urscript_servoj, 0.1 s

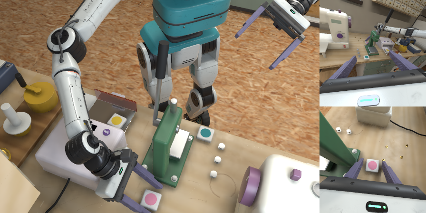R joints 60 56 -64 54 -67 59 -65, 621 -408 878, 43 48 -77, 74 -67 0, 72. L joints 19 36 -15 135 -100 65 4, 397 28 1083, 31 -89 -34, -83 -43 37, 128. Torso joints 392. Camera 861 -496 1643, -55 25 -80, 40 91 1
servoj([1.0478, 0.9773, -1.1220, 0.9437, -1.1704, 1.0363, -1.1425]) # right
rq_move(112) # right
servoj([0.3249, 0.6292, -0.2556, 2.3492, -1.7531, 1.1271, 0.0713]) # left
rq_move(0) # left
set_torso([0.392])

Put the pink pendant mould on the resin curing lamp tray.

servoj([1.0482, 0.9770, -1.1222, 0.9434, -1.1715, 1.0357, -1.1417]) # right
rq_move(184) # right
